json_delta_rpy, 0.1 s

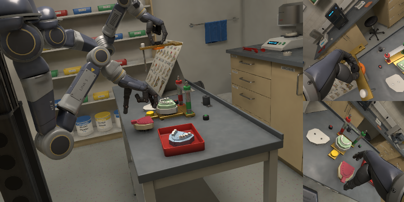R 381 -77 90, 0 0 -100, 100 3 0, 95, tips 15 -8 124, 24 102 125, 6 102 125, -10 40 66, -21 40 59. L 544 207 293, 0 0 -100, -100 2 0, 23, tips 15 -25 125, 24 -64 125, 6 -64 125, -10 -43 56, -22 -42 51. Base. Camera 285 -940 393, 16 94 -31, 97 -21 -13

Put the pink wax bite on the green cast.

{"right": {"position": {"x": -0.2, "y": -0.5, "z": -1.2}, "grip": 0.98}, "left": {"grip": 0.09}}
